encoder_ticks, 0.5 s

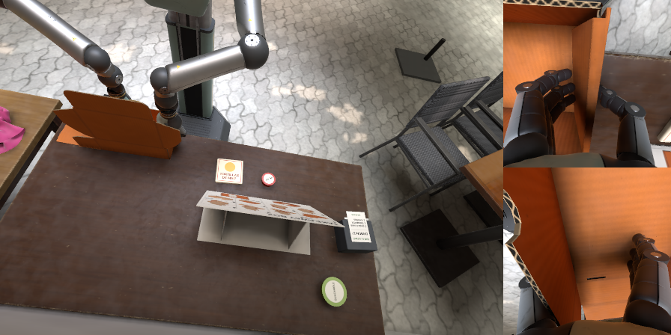R joints 80 31 -108 105 -68 -18 160, 458 -136 12, 6 0 -100, 100 3 6, 126, tips 0 -75 145, 23 74 146, 0 74 146, -23 74 147. L joints 79 21 -100 89 -73 -9 69, 507 66 37, 0 -4 -100, -2 100 -4, 27, tips 0 19 143, 23 -31 146, 0 -26 146, -23 -25 147. Torso joints 756. Base. Camera 1052 326 883, -48 9 -87, -12 98 16
2954,2405,816,3242,1275,1842,3872,126,0,-75,145,23,74,146,0,74,146,-23,74,147,2946,2282,909,3060,1212,1942,2830,27,0,19,143,23,-31,146,0,-26,146,-23,-25,147,756,0,0,2048

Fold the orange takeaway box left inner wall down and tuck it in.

2945,2390,814,3195,1269,1889,3846,117,0,-76,144,23,69,148,0,69,149,-23,69,148,2946,2281,909,3057,1212,1944,2828,7,0,7,140,23,-23,145,0,-16,145,-23,-13,145,755,0,0,2048
